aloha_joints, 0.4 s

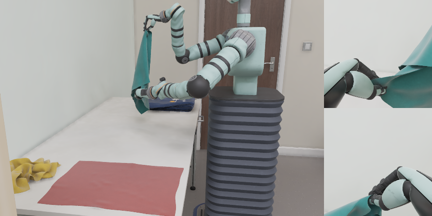R joints 70 3 -19 107 39 -153 97, 519 -64 1359, 55 -16 -82, 78 -25 57, 0, tips 12 32 104, 18 39 105, 3 39 105. L joints 37 49 -59 103 -3 -29 143, 519 88 1014, 28 -82 -50, -96 -24 -15, 0, tips 12 -36 104, 18 -40 105, 3 -36 104. Torso joints 376. Base. Camera 159 1613 1359, 15 -96 -25, -99 -16 0
[0.643, 0.859, -1.027, 1.800, -0.051, -0.505, 2.491, 0.00, 0.012, -0.036, 0.104, 0.018, -0.040, 0.105, 0.003, -0.036, 0.104, 1.223, 0.053, -0.333, 1.863, 0.688, -2.672, 1.700, 0.00, 0.012, 0.032, 0.104, 0.018, 0.039, 0.105, 0.003, 0.039, 0.105, 0.376, 0.000, 0.000, 0.000]

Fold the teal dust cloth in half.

[0.850, 1.098, -1.199, 1.942, 0.158, -0.604, 2.381, 0.00, 0.019, -0.074, 0.077, 0.014, -0.013, 0.087, 0.006, -0.024, 0.096, 1.132, 0.070, -0.273, 1.943, 0.699, -2.708, 1.664, 0.00, 0.019, 0.071, 0.079, 0.013, 0.013, 0.086, 0.006, 0.024, 0.095, 0.375, 0.000, 0.000, 0.000]
